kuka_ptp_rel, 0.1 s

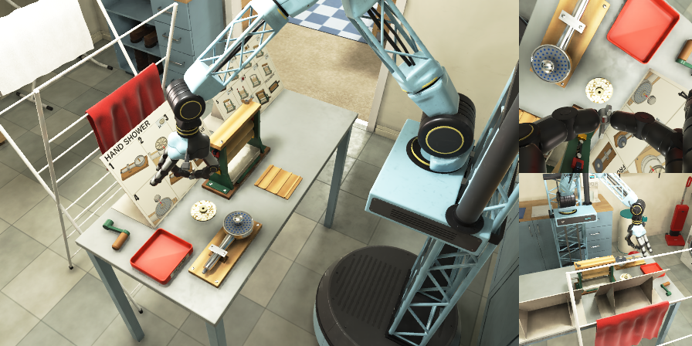R joints -8 39 34 99 -30 48 26, 658 366 250, 6 2 -100, 88 47 6, 11, tips 0 -19 157, 30 107 171, 0 15 159, -30 100 174. Torso joints 583. Camera 64 1009 1160, 34 -60 -73, -87 -49 0

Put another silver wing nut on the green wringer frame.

PTP_REL {A1 2.70, A2 -0.91, A3 1.62, A4 0.73, A5 0.32, A6 0.59, A7 -5.38}
GRIP(0.0)
